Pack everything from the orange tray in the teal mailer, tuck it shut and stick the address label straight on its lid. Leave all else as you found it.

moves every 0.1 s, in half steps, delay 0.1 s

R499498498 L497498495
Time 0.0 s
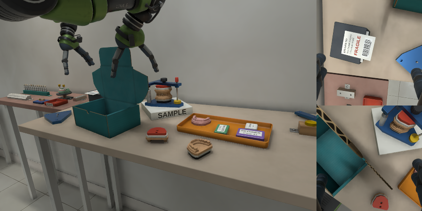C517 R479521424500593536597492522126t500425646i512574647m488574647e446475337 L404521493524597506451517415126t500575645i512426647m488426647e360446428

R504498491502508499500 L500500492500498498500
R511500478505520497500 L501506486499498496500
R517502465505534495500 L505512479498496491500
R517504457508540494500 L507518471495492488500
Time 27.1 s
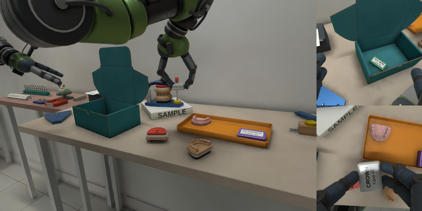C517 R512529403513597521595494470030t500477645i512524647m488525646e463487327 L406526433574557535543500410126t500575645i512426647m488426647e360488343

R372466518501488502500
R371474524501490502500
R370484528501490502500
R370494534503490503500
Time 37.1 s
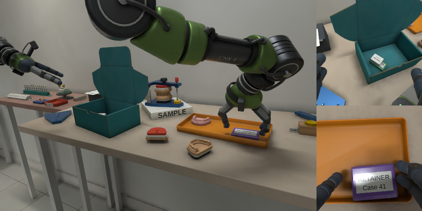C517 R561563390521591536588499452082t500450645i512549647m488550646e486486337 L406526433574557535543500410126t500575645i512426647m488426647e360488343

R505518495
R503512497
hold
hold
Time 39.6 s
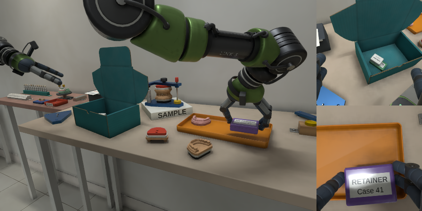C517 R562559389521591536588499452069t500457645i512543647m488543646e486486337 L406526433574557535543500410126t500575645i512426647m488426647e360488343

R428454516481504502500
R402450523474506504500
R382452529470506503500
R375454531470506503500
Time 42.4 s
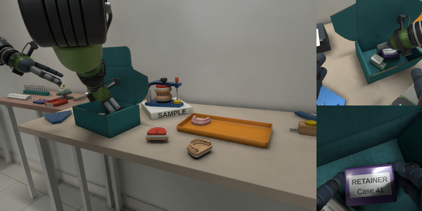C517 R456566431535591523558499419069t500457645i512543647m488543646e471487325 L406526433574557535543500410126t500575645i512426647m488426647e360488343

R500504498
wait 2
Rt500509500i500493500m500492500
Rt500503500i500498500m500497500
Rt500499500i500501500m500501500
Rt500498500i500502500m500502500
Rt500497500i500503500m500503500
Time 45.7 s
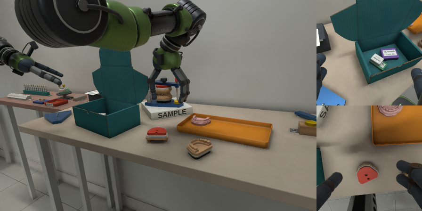C517 R509542405499600498587500450083t500449646i512550647m488550647e467488330 L406526433574557535543500410126t500575645i512426647m488426647e360488343

R611538562508504494500
R598538571510504494500
R587538573510504494500
R565536561510502494500
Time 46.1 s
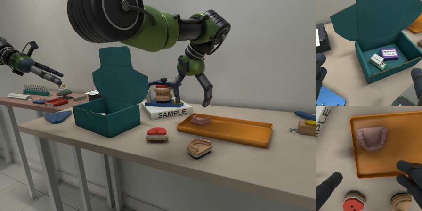C517 R528549416501600502585500448083t500449646i512550647m488550647e479486343 L406526433574557535543500410126t500575645i512426647m488426647e360488343

R545532544
R523522522
hold
hold
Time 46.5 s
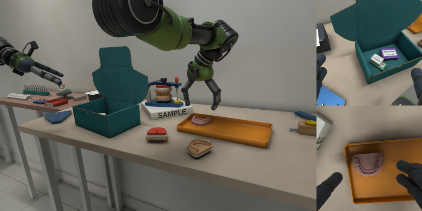C517 R536554423503600505585500448083t500449646i512550647m488550647e488484351 L406526433574557535543500410126t500575645i512426647m488426647e360488343

hold
R498498500
hold
R500506498t500505500i500495500m500495500
R503520497
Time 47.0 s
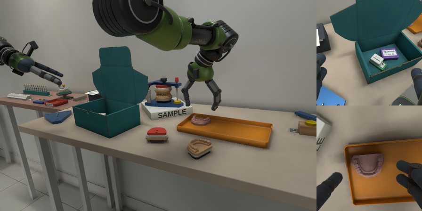C517 R536554423504600506585500448083t500449646i512550647m488550647e488484351 L406526433574557535543500410126t500575645i512426647m488426647e360488343

R505532495t500505500m500495500
R505536495
R503534495t500511500i500492500m500492500
R501530496t500503500i500498500m500498500
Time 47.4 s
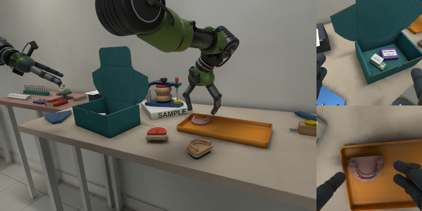C517 R537559423504600506585500448073t500454646i512545647m488545647e489483352 L406526433574557535543500410126t500575645i512426647m488426647e360488343

R500528498t500510499i500492500m500492500
R498526500t500496500i500502500m500502500
R500520498i500502500
R503512495t500493500
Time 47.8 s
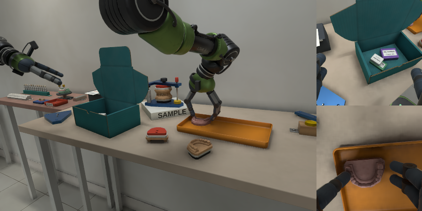C517 R537564423504600506585500448060t500462645i512539647m488539647e491483353 L406526433574557535543500410126t500575645i512426647m488426647e360488343

R508506492
R510500492t500499500
R508498494
R501500496
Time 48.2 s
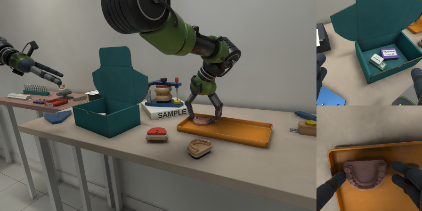C517 R538566422504600506585500448070t500455645i512542647m488543647e492482354 L406526433574557535543500410126t500575645i512426647m488426647e360488343

R496502501
R491504502
R491502504
hold
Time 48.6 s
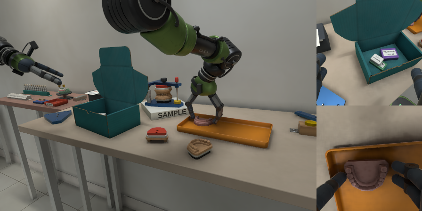C517 R538567422504600506585500448070t500456645i512542647m488543647e492482354 L406526433574557535543500410126t500575645i512426647m488426647e360488343

hold
hold
hold
Rt500505500i500495500m500495500
hold
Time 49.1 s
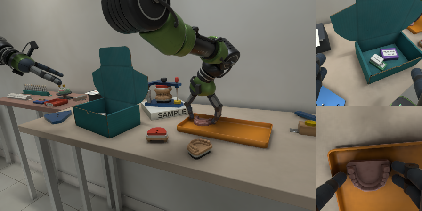C517 R538567423504600506585500448069t500456645i512542647m488543647e492482354 L406526433574557535543500410126t500575645i512426647m488426647e360488343

Rt500505500i500495500m500495500
Rt500505500i500495500m500495500
Rt500500499i500500499m500495500
Rt500499500m500495500
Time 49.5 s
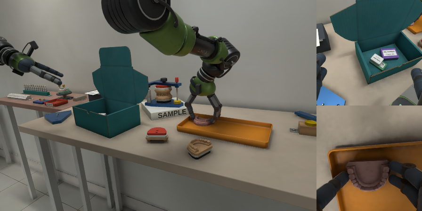C517 R538567423504600506585500448059t500461646i512538647m488536647e492482354 L406526433574557535543500410126t500575645i512426647m488426647e360488343

Rm500495500
Rt500501500m500499500
Rt500505499i500496500m500497499
Rt500507499i500495500m500497499
R499490498m500496499
R499474498t500506500i500496500m500495500
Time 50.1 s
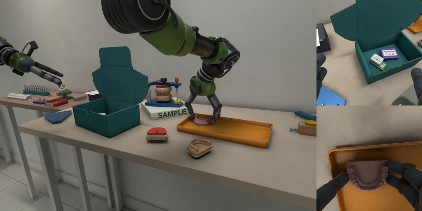C517 R538567423504600506585500448056t500461645i512537646m488533646e492482354 L406526433574557535543500410126t500575645i512426647m488426647e360488343

R499460498t500506500i500495500
R499454498t500507500i500493500m500495500
R499462498t500508499i500492499m500494499
R499476498
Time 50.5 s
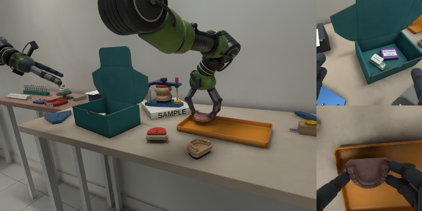C517 R538561423504600506585500448054t500463645i512537647m488532647e490483352 L406526433574557535543500410126t500575645i512426647m488426647e360488343

Rt500510499i500490499m500493499
Rt500511499m500492499
hold
hold
R490478489t500511498i500489498m500491498 Lt500496500i500504500m500504500
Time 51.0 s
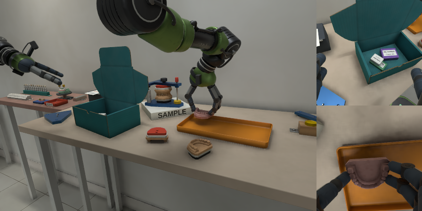C517 R538559423504600506585500448053t500463646i512537647m488531647e490483352 L406526433574557535543500410126t500575645i512426647m488426647e360488343

R479458478498500500500 Lt500488500i500512500m500512500
R458440459496500501500 Lt500488500i500512500m500512500
R438432442492498500500 Lt500489500i500511500m500511500
R422428430490496500500 Lt500489500i500511500m500511500
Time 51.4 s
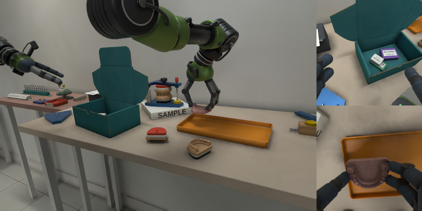C517 R534552418504600504585499448053t500463645i512536646m488531647e486485348 L406526433574557535543500410108t500564646i512438647m488438647e360488343

R410428429489496502500 Lt500489500i500511500m500511500
R402428437491496502500 Lt500489500i500511500m500511500
R395432450491494502500 Lt500489500i500511500m500511500
R385442466494496501500 Lt500489500i500511500m500511500
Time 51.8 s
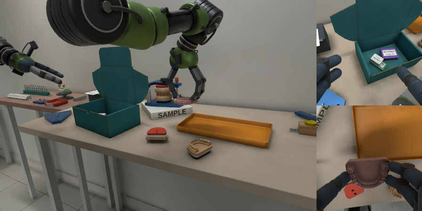C517 R518540407504600499586496450053t500463645i512536646m488531647e474487337 L406526433574557535543500410083t500550646i512451647m488451647e360488343

R377454480496502499500 Lt500489500i500511500m500511500
R370470491500508498500 Lt500489500i500512500m500512500
R367484498505512497500 Lt500488500i500512500m500512500
R365498504507516498500 Lt500492498i500506499m500506499
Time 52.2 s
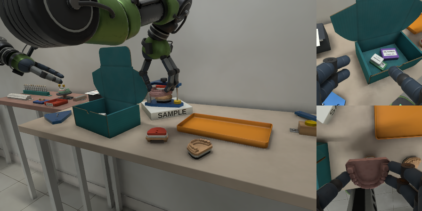C517 R497532404505600497586494449053t500463645i512536646m488531647e464487326 L406526433574557535543500410056t500537646i512464647m488464647e360488343

R364508508509518496500 Lt500497500i500503500m500503500
R366518517512522495500 Lt500493499i500506499m500506499
R370526526514524491500 Lt500484496i500513497m500513497
R381538541516528492500 Lt500496499i500503499m500503499
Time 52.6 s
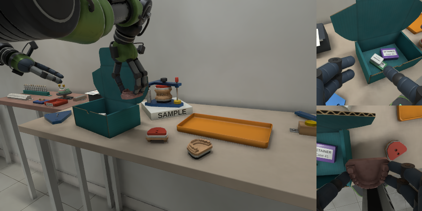C517 R474534406509600501579493439053t500463645i512536646m488531647e463485312 L406526433574557535543500410040t500528645i512472646m488472646e360488343

R392548556519530490500 Lt500505501i500497501m500497501
R415562572521532491500
R436572585523530491500 Li500496501m500496501
R462582581520524493500
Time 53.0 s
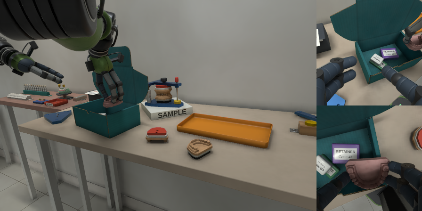C517 R457543416516598508566495425053t500463645i512536646m488531647e471485312 L406526433574557535543500410040t500529645i512472646m488472646e360488343

R480586567516518494500
R494576542
R499560520
R502536507
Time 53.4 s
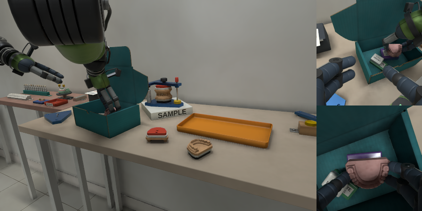C517 R453556427521597514558499419053t500463645i512536646m488531647e471487321 L406526433574557535543500410042t500530645i512471646m488471646e360488343

hold
hold
R500500498
hold
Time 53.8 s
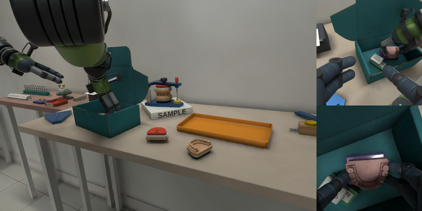C517 R454560427521597515558500419053t500463645i512536646m488531647e471487323 L406526433574557535543500410042t500530645i512471646m488471646e360488343

hold
hold
hold
L501500496
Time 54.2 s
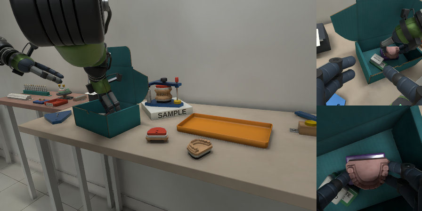C517 R453560427521597515558500419053t500463645i512536646m488531647e471487323 L406526433574557535543500410042t500530645i512471646m488471646e360488343

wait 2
Rt500506499i500495499m500496499
R500500498t500501500i500499500m500499500 L500498498
Rt500499500i500502500m500502500
Rt500497500i500503500m500503500
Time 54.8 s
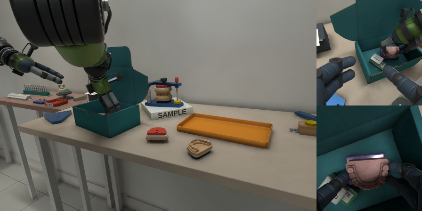C517 R454560427521597515558500419055t500462645i512537646m488531647e471487323 L406526433574557535543500410042t500530645i512471646m488471646e360488343

Rt500494500i500506500m500508500
Rt500493500i500506500m500512500
hold
Rm500506500
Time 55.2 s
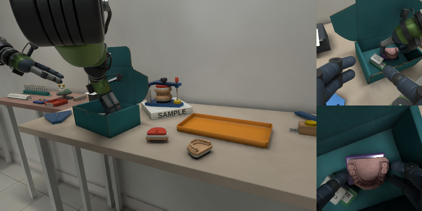C517 R454560427521597515558500419067t500456645i512542647m488540647e471487323 L406526433574557535543500410042t500530645i512471646m488471646e360488343

hold
Ri500501500
R500488498 L500500502
R500470498 L499500512500496502500
R495450488505496497500 L498502526500494502500
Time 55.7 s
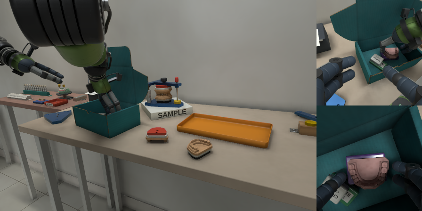C517 R454559427521597515558500419071t500455645i512544646m488544647e471487322 L406526433574557535543500410042t500530645i512471646m488471646e360488343

R489432470508490494500 L496504540499490504500
R486430455513480491500 L495504554497488503500
R491438451515472487500 L495504565497486503500
R502450457517468488500 L493506572497484505500
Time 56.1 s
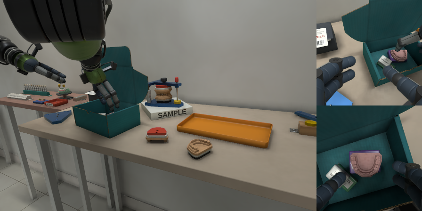C517 R452548423523595521564502423071t500455645i512544646m488544647e473486316 L405527441571559539548499412042t500530645i512471646m488471646e359488348

R514456468518466486500 L492508576499484506500
R524458479517464488500 L492506576499484506500
R527460482517464488500 L493506572497484505500
R527460482515462487500 L494506566497486505500
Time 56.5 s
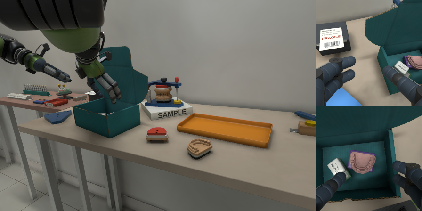C517 R454540418524590536579503439071t500455645i512544646m488544647e476483305 L404529454565562544556500417042t500530645i512471646m488471646e359487357

R527462482515462487500 L495504556499488504500
R525462481515464487500 L495502544499490504500
R525466483513466489500 L496502534500492502500
R519472488511472490500 L497502522500494502500
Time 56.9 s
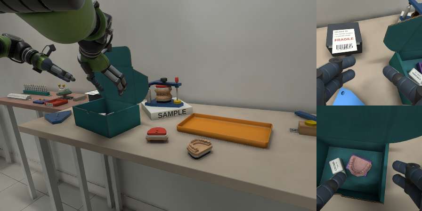C517 R459534416521585549591502458071t500455645i512544646m488544647e473480296 L403530464561564547562500421042t500530645i512471646m488471646e359486365

hold
R505492497 L499500504
hold
hold
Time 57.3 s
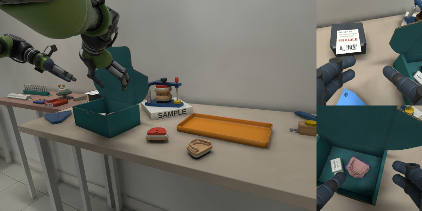C517 R461531415519582554594500467071t500455645i512544646m488544647e470479293 L402530467559564548563500423042t500530645i512471646m488471646e359486367

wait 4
R501500496
hold
hold
hold
B500501499
B497507491
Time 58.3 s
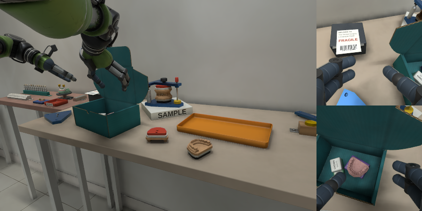C517 R461531414519582554594500467071t500455645i512544646m488544647e470479292 L402530467559564549563500423042t500530645i512471646m488471646e359486367

B493518477
B489531461
B486543448
R486496497 B484551439
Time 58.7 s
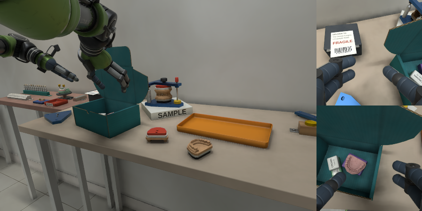C517 R461531410522582552592500461071t500455645i512544646m488544647e461479287 L406530466562565544558501418042t500530645i512471646m488471646e355486369

B482555433
B482555432
B483552435
B486546443
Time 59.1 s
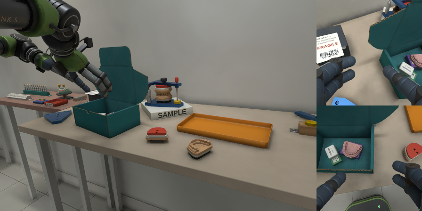C517 R451531395533582547582500443071t500455645i512544646m488544647e429479275 L408530461570564532541500409042t500530645i512471646m488471646e341486376

B488537454
B492525468
B496512484
hold
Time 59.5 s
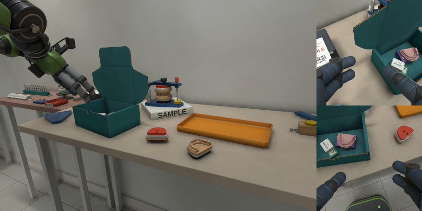C517 R444531387539582542573499432071t500455645i512544646m488544647e405479271 L411530458574564521527500404042t500530645i512471646m488471646e333486383

hold
hold
hold
hold
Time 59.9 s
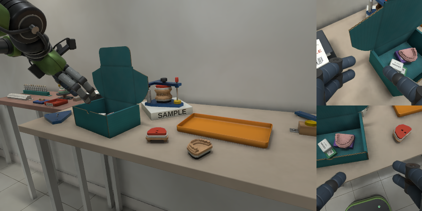C517 R445531386539582541573500432071t500455645i512544646m488544647e404479271 L413530457574564521527500404042t500530645i512471646m488471646e332486384

R511498513502492499500t500502500i500498500m500498500 L493498502
R534500529505482497500t500510500i500490500m500490500 L499498506
R563500546510470494500t500512500i500488500m500488500 L504498509
R581498557512462493500t500512500i500488500m500488500 L508498510
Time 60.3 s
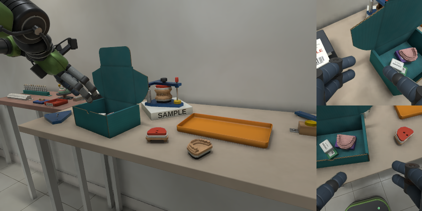C517 R446531388538581544576500435066t500458645i512541647m488541647e402480274 L412530458574564521527500404042t500530645i512471646m488471646e332486384

R589498559514458493500t500508499i500494499m500494499 L509498513
R592498555516456494500t500502500i500498500m500497500 L509498514500498500500
R592498547516456494500t500507498i500494499m500494499 L506498516
R591496539516456494500t500516496i500487498m500487498 L505498514
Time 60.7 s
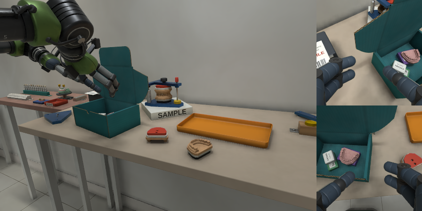C517 R461531398529576558589501454044t500469645i512531646m488531646e405485292 L413530460574564521527500404042t500530645i512471646m488471646e333485387

R591496530516456494500t500503500i500498500m500498500 L503498513
R590496526518458494500t500494502i500504501m500504501 L503498511
R582498520516464494500 L504498509
R568498517512470495500 L504498507
